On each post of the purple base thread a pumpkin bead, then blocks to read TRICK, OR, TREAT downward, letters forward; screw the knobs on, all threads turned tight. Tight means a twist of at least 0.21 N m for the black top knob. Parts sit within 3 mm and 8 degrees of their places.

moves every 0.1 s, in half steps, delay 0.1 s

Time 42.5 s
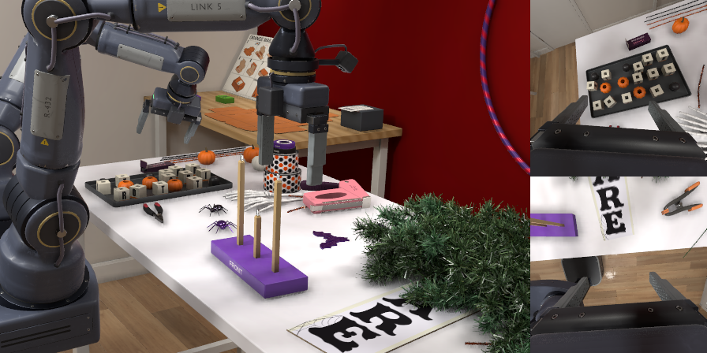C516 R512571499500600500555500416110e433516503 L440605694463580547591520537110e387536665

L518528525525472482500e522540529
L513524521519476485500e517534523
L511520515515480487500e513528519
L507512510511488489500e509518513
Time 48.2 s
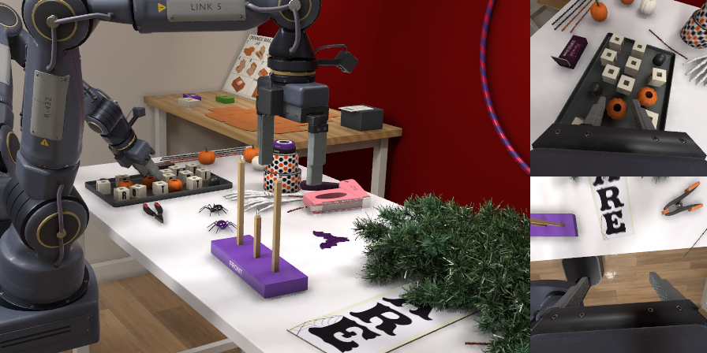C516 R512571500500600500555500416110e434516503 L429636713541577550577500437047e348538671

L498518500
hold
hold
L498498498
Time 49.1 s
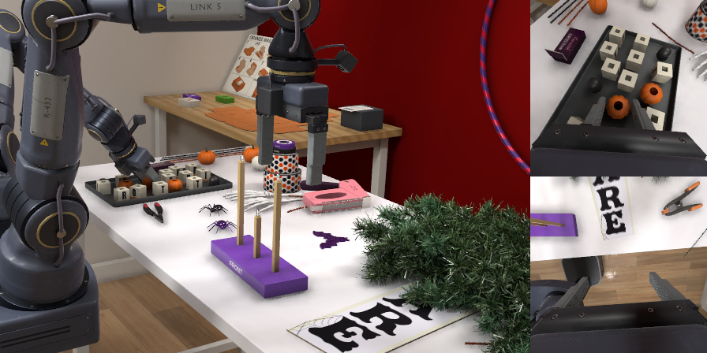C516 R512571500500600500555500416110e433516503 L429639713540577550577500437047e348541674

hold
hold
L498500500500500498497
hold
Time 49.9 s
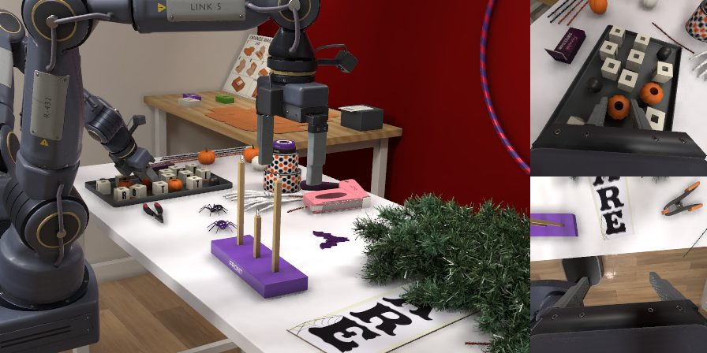C516 R512571500500600500555500416110e433516503 L429640713541577550577500437039e348542674

L498494500
L498478500
L500456498
L502430492
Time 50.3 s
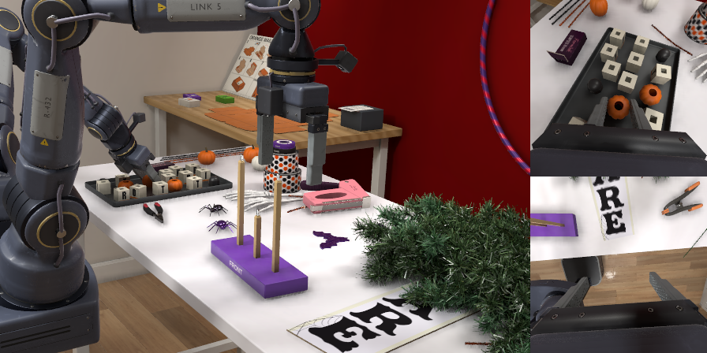C516 R512571500500600500555500416110e433516503 L429637713541577550577500437039e348540673

L509416481500502500497
L523420454500504500500
L542432427500506500500
L549448411500508500500
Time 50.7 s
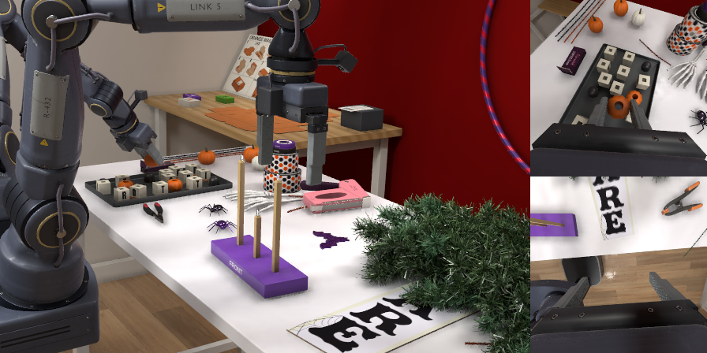C516 R512571499500600500555500416110e433516503 L432622707541577549576500435039e349529661

L554454405500510500500
L552456403500510500500e513490489
L552456403500510500500
L552456403500510500500
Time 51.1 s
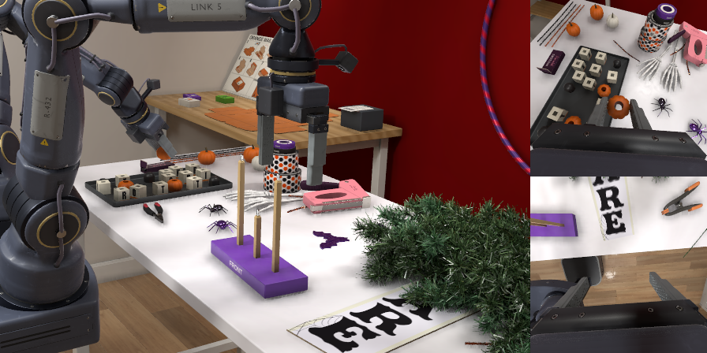C516 R512571499500600500555500416110e434516503 L444612687544577546572500431039e351525656

L554456403500510500500
L554456403500510500500
L554456401500510500500
L554456401500510500500e551510515
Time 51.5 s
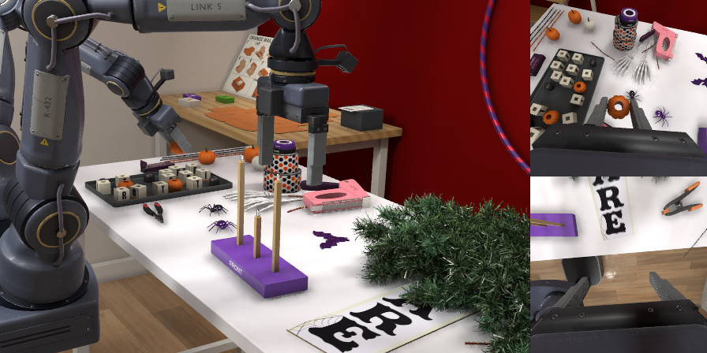C516 R512571499500600500555500416110e434516503 L455603667547577543567501426039e357524656

L552456403500510500500e557512515
L552458405500510500500e563510508
L554454403500510498500e572510502
L552456403500510500500
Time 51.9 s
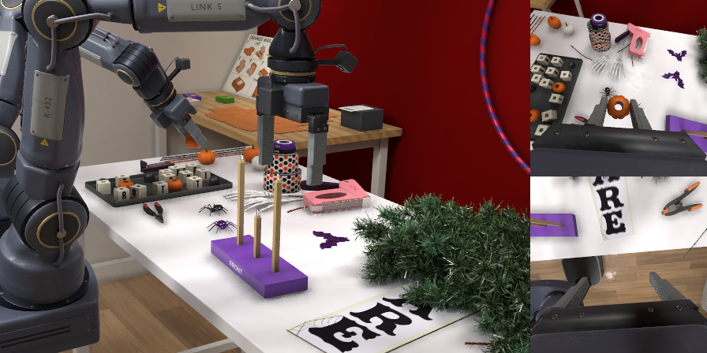C516 R512571499500600500555500416110e433516503 L466594647550577540562501421039e369526658

L552456403500510500500
L554456401500510500500
L554458403500510498500e582512471
L552464403500510498500e584516465
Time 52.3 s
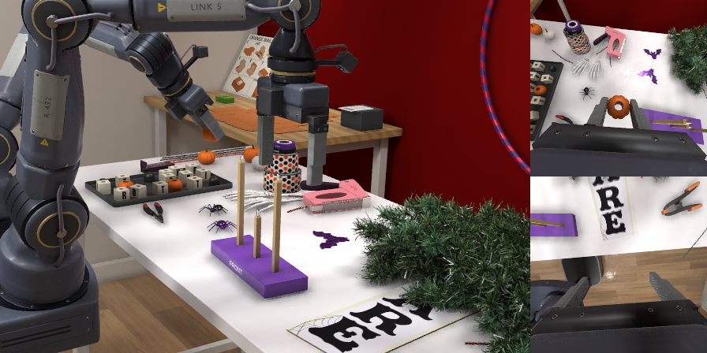C516 R512571499500600500555500416110e433516503 L479585625553577536556501417039e389528654

L554472399500510498500e586516457
L552484401500510500500e581516449
L547496409500510500500e573518449
L536502432
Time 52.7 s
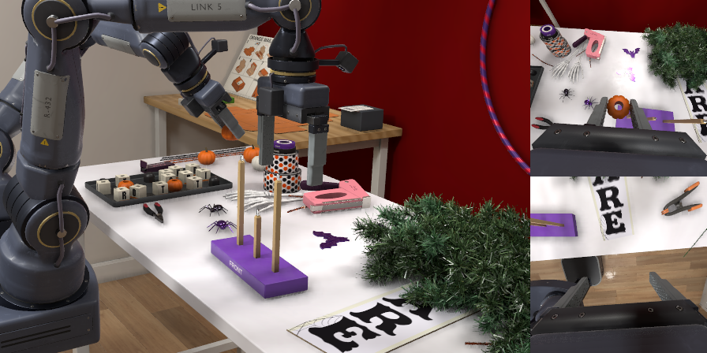C516 R512571499500600500555500416110e433516503 L490581605555577532550501413039e406532644

L523502454500504498500
L509500477
hold
hold
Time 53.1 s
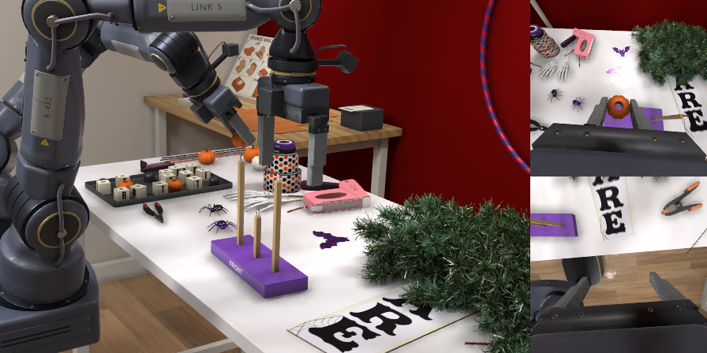C516 R512571499500600500555500416110e433516503 L494582598556577532548501412039e410533640

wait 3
L496498502
hold
L496498502
hold
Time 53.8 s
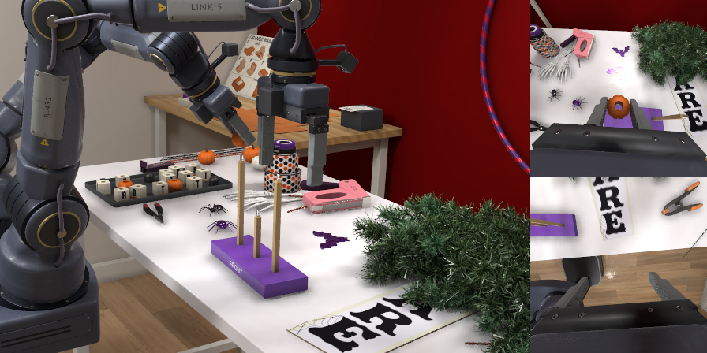C516 R512571499500600500555500416110e433516503 L493582598556577531548501412039e410533640

hold
L496508500
L496520500
L496528500
L496528500
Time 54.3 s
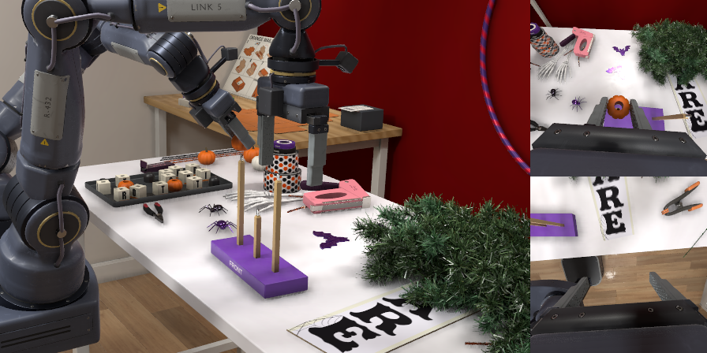C516 R512571499500600500555500416110e433516503 L493584598556577532548501412039e410533640

L496528498
L496530500
L496542500e512516507
L498554500
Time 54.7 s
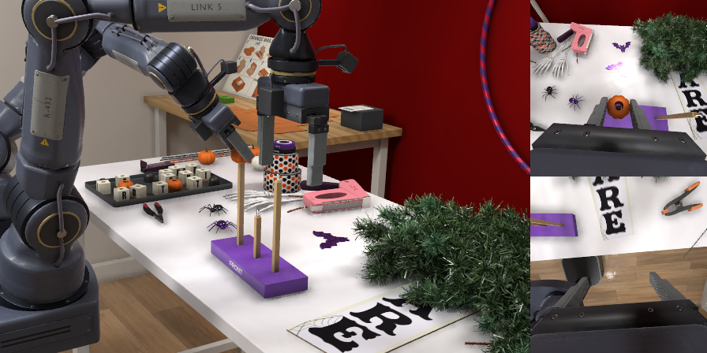C516 R512571499500600500555500416110e433516503 L493591598556577532548501412039e411534640

L496570500
L496582500
L496588500e530530504
L496592500e534536504
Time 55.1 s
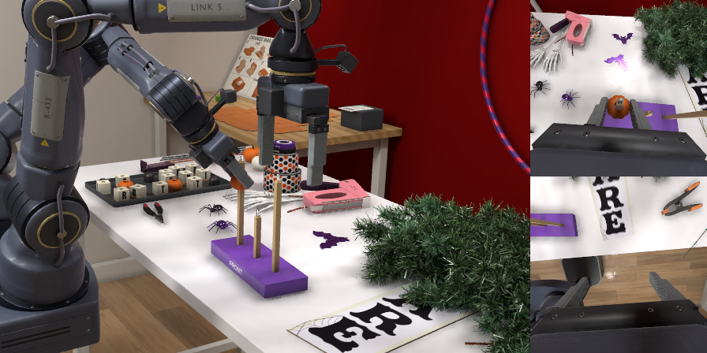C516 R512571499500600500555500416110e433516503 L493606598556577532548501412039e415538641

L496590502e534538502
L496586500
L496578500
L496562500
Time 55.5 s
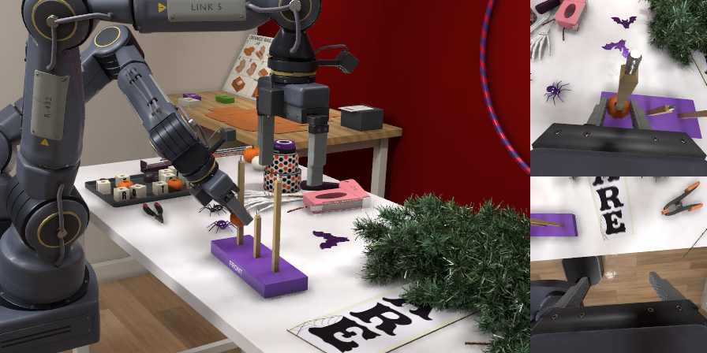C516 R512571499500600500555500416110e433516503 L493626598556577532548501412039e424547640

L496544500
L496526500
L496512500
hold
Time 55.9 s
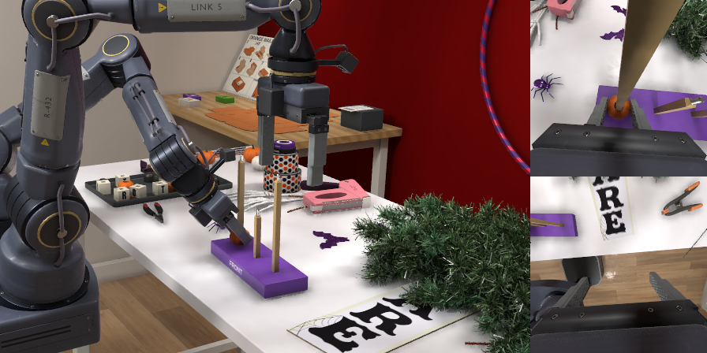C516 R512571499500600500555500416110e433516503 L493633598556577531548501412039e426550640

hold
L498498502498500500508
hold
L496498502500500500500
L496498500
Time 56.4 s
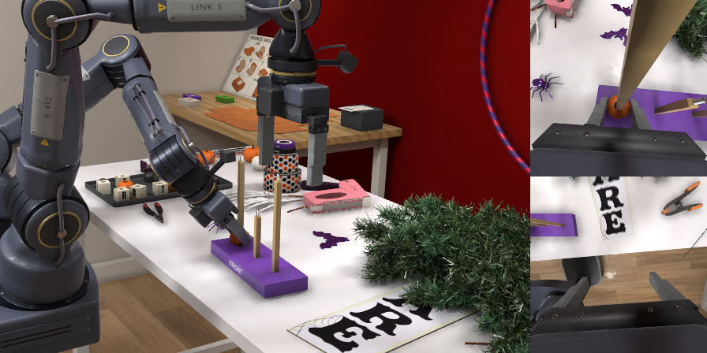C516 R512571499500600500555500416110e433516503 L493633598556577531548500412039e426551640

hold
hold
L496496498
L481494491
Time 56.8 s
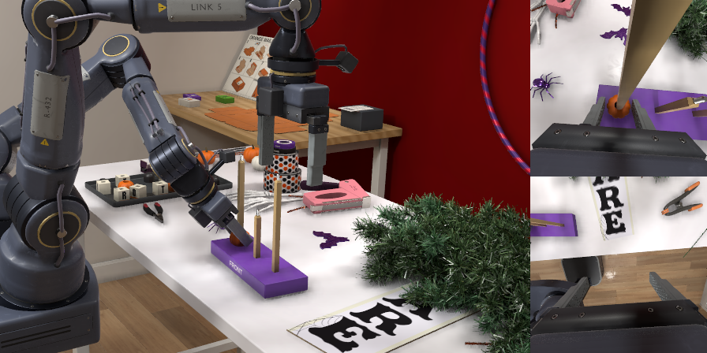C516 R512571499500600500555500416110e433516503 L493633598556577531548500412047e426550640

L461490482
L435484480e486480499
L419476489e474472508
L420470529500498500500e452462531
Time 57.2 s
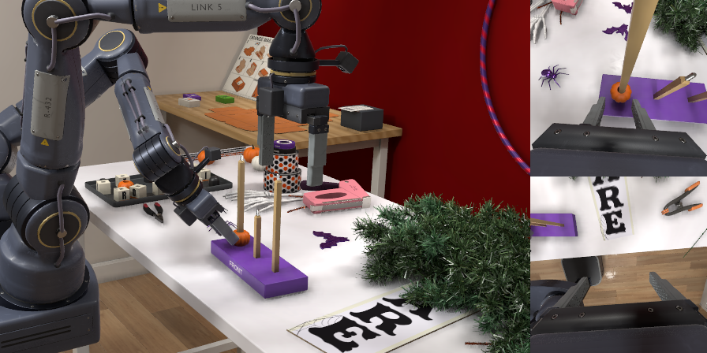C516 R512571499500600500555500416110e433516503 L482630595556577531548500412047e423546640

L432466572500496500500e429456556
L446470601e414460571
L454478607500496500500e410466570
L461488611500496500500e408474564
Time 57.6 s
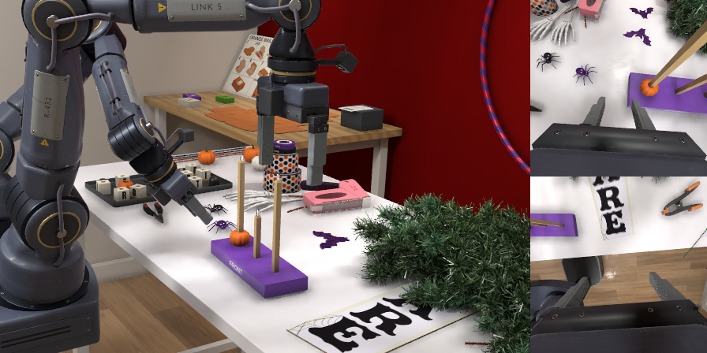C516 R512571499500600500555500416110e433516503 L470625612556577532550500413047e407538652

L465494614500496500500e405478556
L467498614500496500500e407482548
L469500614500496500500e406484538
L469502614500496500500e410486530
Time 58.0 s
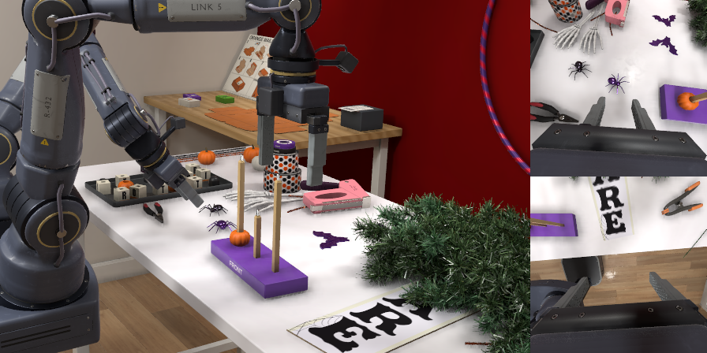C516 R512571499500600500555500416110e434516503 L464624632555577533552500414047e393535660

L469502614500496500500e413488519
L469500616500496500500
L471502614500496500500
L471502614500496500500
